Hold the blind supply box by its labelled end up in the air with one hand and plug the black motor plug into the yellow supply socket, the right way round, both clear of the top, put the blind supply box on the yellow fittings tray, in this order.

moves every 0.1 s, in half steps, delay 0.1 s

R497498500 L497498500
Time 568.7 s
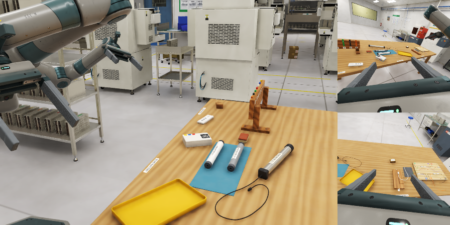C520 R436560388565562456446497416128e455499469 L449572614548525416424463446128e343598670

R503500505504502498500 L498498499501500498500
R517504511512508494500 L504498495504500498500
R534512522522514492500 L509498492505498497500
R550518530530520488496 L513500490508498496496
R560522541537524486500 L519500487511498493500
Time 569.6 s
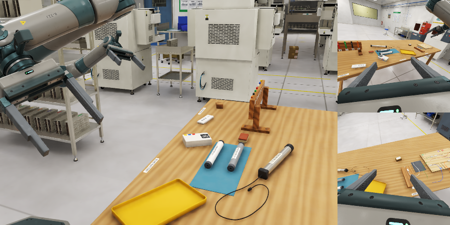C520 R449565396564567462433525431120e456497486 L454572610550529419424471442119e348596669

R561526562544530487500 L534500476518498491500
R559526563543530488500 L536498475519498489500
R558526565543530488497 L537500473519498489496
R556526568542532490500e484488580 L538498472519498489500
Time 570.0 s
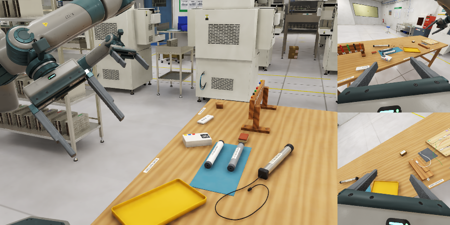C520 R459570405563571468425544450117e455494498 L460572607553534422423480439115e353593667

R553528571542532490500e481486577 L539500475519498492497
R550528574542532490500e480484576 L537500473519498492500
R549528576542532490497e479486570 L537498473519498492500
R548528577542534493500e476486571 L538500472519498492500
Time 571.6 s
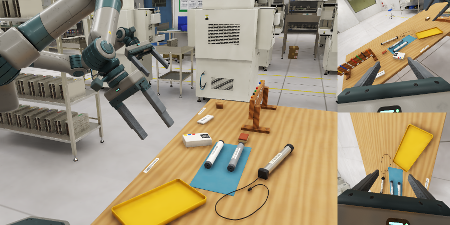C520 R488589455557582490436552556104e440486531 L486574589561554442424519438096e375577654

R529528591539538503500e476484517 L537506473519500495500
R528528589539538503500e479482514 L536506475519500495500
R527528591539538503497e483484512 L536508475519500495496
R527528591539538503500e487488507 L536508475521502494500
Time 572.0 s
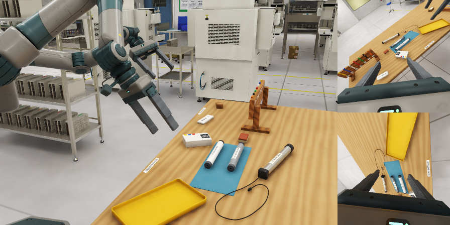C520 R493594468554584496449537578101e436483533 L492576585562558447424527441092e380573650

R525528590537538505500e487488503 L536508478521502494497
R526528588537538505500e490488500 L534510476519502495500
R524530589536538506496 L535512479521502496500
R524530594535536508500e497506513 L533512478521502496500
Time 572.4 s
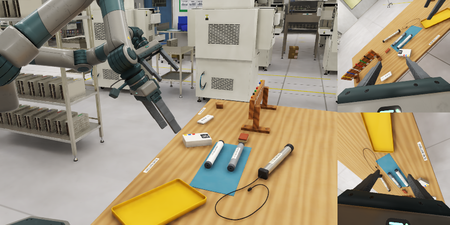C520 R498599482552586502466519592097e434481534 L498578581563562453424535445089e385569644

R526534601533534506497e499530543 L534514481521502496500
R530540612526526506500e496550569 L531514481521502496500
R533546625516516503496 L531516484521502496500
R534552633509508502500 L528516484521502496500
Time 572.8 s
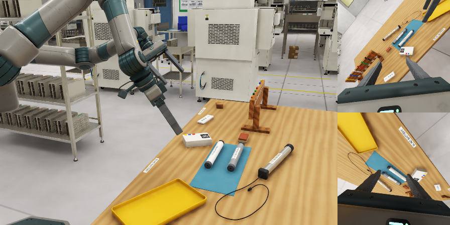C520 R502605497550587507482502598090e433486542 L504580578563566459424543451089e389565639

R534556636 L527518486520502498500
R536560637 L524516486518502497500
R537564635e491560559 L524516486515502497500
R539568630e498564550 L520518488513502497500
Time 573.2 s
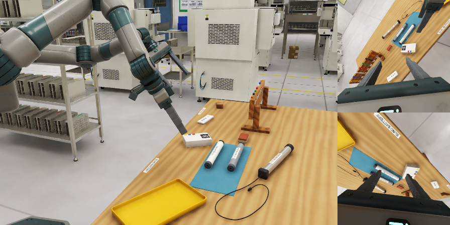C520 R509615520549587508485500599090e431495553 L509584576564569466424549457089e392563633

R541574621500500500497e507568539 L520518491510502498500
R539572598e516568528 L516516490
R535566572e517570524 L513512493
R524548543 L508508493
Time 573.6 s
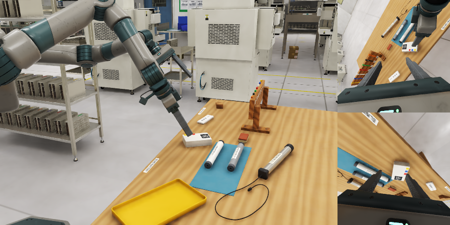C520 R515625536548587507485500599087e432504559 L512586574564570468424551460089e394562629

R512528523
hold
hold
hold
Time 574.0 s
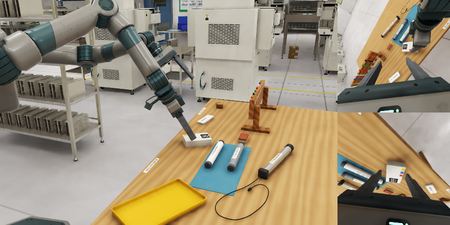C520 R518630539549587508485500599087e432508560 L513587574564570468424551460089e394562628

hold
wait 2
R496496499 L494494501
hold
hold
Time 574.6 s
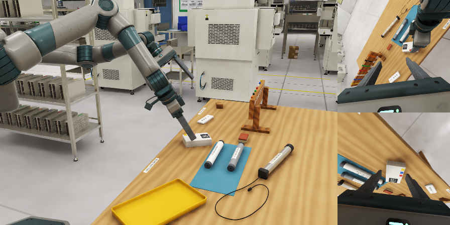C520 R518630539549587508485500599087e432509560 L513587574564570468424551460089e394562628

L494496501
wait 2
R497500500
R506510502
R513524506500498497500
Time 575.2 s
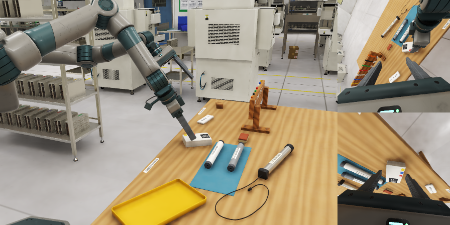C520 R518630540549587508485500599087e433509560 L513587574564570468424551460089e394562629

R521534506e514550509
R522536508e509562518
R521534506e510558513
R516526505
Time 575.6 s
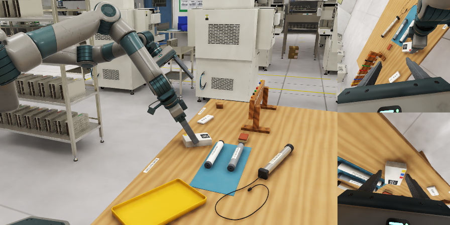C520 R522636540549587508484500599087e434516562 L513587574564570468424551460089e394562629

R509518505
hold
R500502500
hold
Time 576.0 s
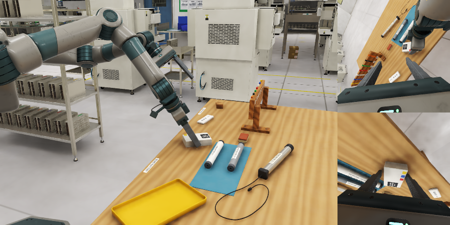C520 R523639541550586508484500599087e435520562 L513587574564570468424551460089e394562629

hold
R497498500500500500460
R497498500500500500460
R497496500500500500460
R496496499500500500490
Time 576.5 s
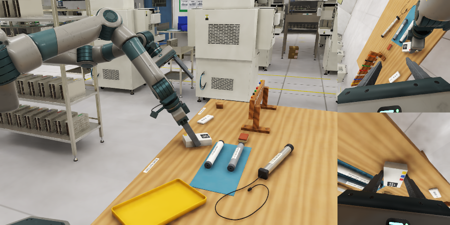C520 R523639541550586508484500599069e435520562 L513587574564570468424551460089e394562629

R496496499500500500490
R496496499500500500490
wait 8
R496474502
R497452503498498499500
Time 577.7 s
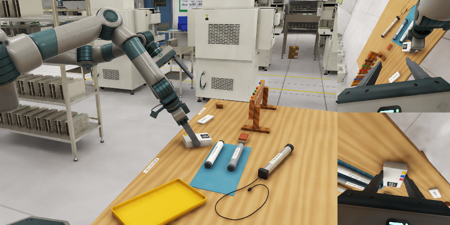C520 R523639541549587508484500599070e435519562 L513587574564570468424551460089e394562629

R497432503498490499500
R496424505496480499500
R498428506493468499500
R498436509490458500500
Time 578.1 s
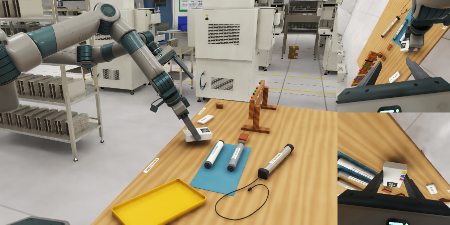C520 R523629541549587510478501597070e433511561 L513587574564570468424551460089e394562629

R500442510490452500500e502468481
R500446510490450497500e506472479
R500448510490448497500
R498452512491448495500
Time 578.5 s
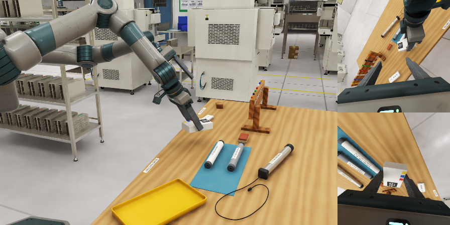C520 R523621543546587517454507589070e433506559 L513587574564570468424551460089e394562629

R498454512491448495500
R500454513491450492500
R500458513491450492500
R500458516492450491500
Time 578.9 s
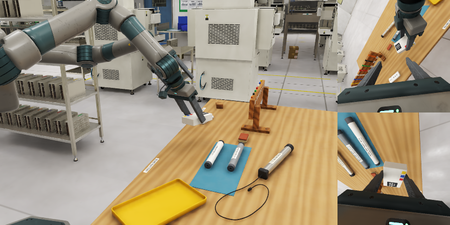C520 R524614545543587525432512573070e433503556 L513587574564570468424551460089e394562629

R499460514492450491500
R500460516493450489500
R499462517493448489500
R499464517494448488500e513502487
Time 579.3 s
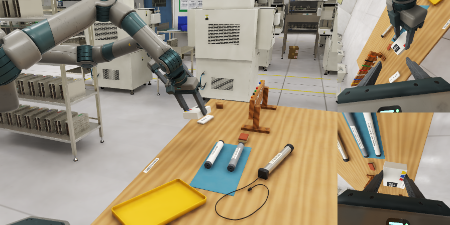C520 R524608547538586533415520548070e434501554 L513587574564570468424551460089e394562629

R499464517496450486500e511512496
R499466517496450486500
R499468520496450486500
R499470520497450485500
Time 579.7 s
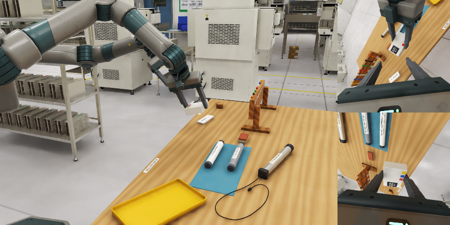C520 R525604550535585540407526526070e435501553 L513587574564570468424551460089e394562629

R498472522498450483500
R498472522498452483500
R498472522498452480500
R497474523498452480500e513514493
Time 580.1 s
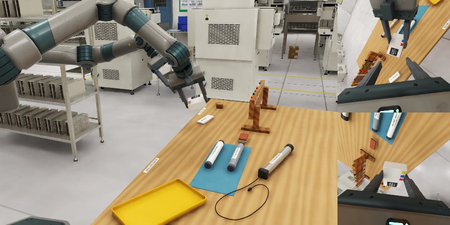C520 R525600553530583547406534501070e437500551 L513587574564570468424551460089e394562629

R497476523499452479500e512526502
R495478522499452479500
R495480522501452480500
R497480523501456480500
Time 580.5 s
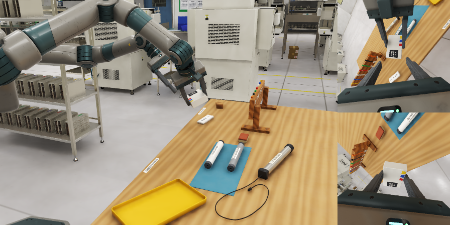C520 R525597556526580554413543477070e438503551 L513587574564570468424551460089e394562629

R494482523501464483500
R494484523501474486500
R495488519
hold
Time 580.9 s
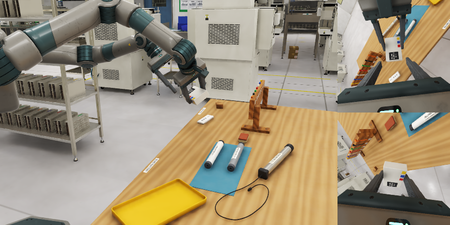C520 R524595560522578558423551461070e439503550 L513587573564570468424551460089e394562629

hold
hold
hold
L508510493
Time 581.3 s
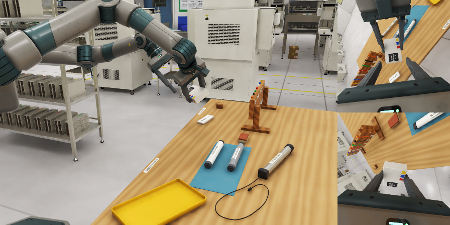C520 R524594561522578559424552460070e438503550 L513587574564570468424551460089e394562629

L519520487502498501500
L528532479
R497496500 L532536477503498500495
L530534478
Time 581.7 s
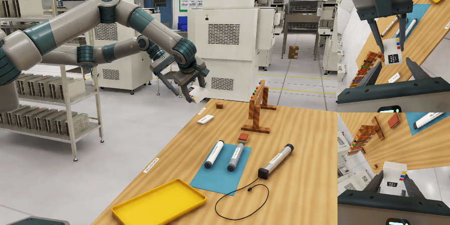C520 R524594561522578559424552460070e438503550 L517591571564571469424551460085e396562623

L524528486
L515518491
hold
hold
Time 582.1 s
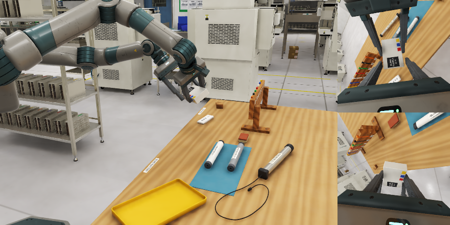C520 R524594561522578559424552460070e438503550 L520595569564570469424551460084e398562618

L497498500500500500460
L496498502500500500460
L496496502500500500460
R497496500500500500500 L494496501500500500490
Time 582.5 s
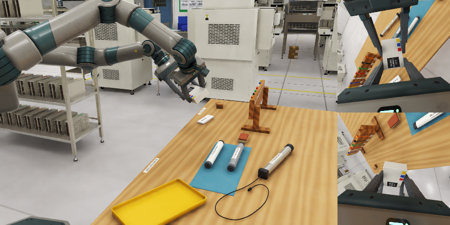C520 R524594561522578559424551460070e438503550 L521595569564571470424551460070e398562618

L494496501500500500490
L494498501500500500490
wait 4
R497496500500500500518
hold
hold
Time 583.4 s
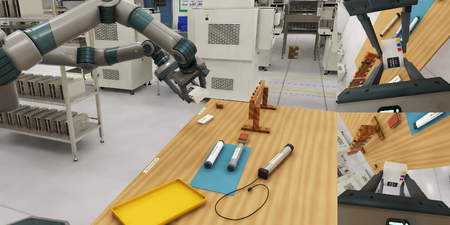C520 R524594561521578559424551460088e438503550 L520596569564571470424551460070e398562618

hold
R495488493 L496494499498500499500
R491474480
R488456454499502502500
R488442426496508505500
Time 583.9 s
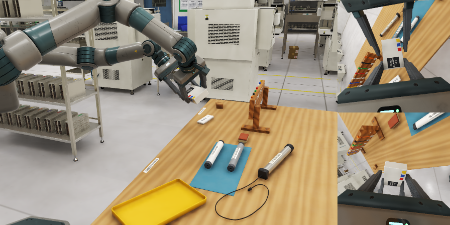C520 R524592558521578559424551460088e438501549 L520595569564571469424551460070e398562618

R492440401494516511500
R500450382492526517500
R510466369488536521500 L497496500
R518484360485540524500
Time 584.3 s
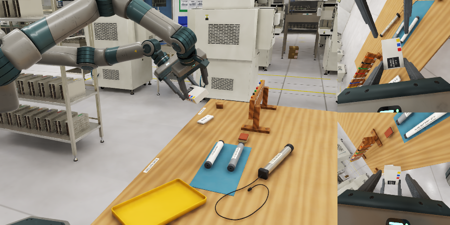C520 R524584542522582553417544467088e439496543 L520595569564570469424551460070e398562618

R526498356484544523494
R533512352484544523500
R537524352484544520488e553536440
R541534353485544519500
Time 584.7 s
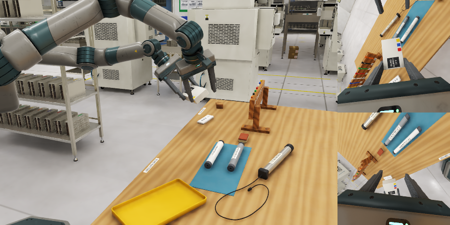C520 R529585520522588541406531485070e445498536 L521595569564570469424551460070e398562618

R545544356485542516488
R545552359486542514500
R547558363486542511489
R549564367486544511500
